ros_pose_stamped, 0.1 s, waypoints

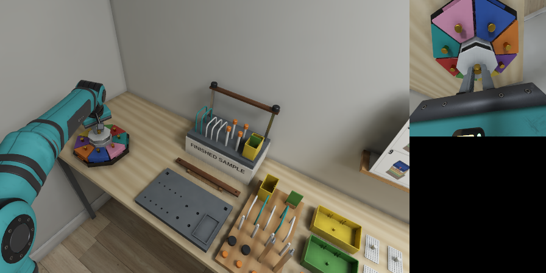R 806 223 109, 17 22 -96, -79 61 0, 17. Base. Camera 151 -287 764, 73 5 -68, 13 -99 7
pose: {position: {x: 0.8057, y: 0.2232, z: 0.1090}, orientation: {x: -0.439, y: 0.887, z: 0.063, w: 0.126}}
gripper: {position: 0.0168}
base: {forward: 0.0000, left: 0.0000, turn_left: 0.000}

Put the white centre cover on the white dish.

pose: {position: {x: 0.8059, y: 0.2231, z: 0.1002}, orientation: {x: -0.438, y: 0.888, z: 0.063, w: 0.127}}
gripper: {position: 0.0000}
base: {forward: -0.0002, left: -0.0006, turn_left: 0.000}
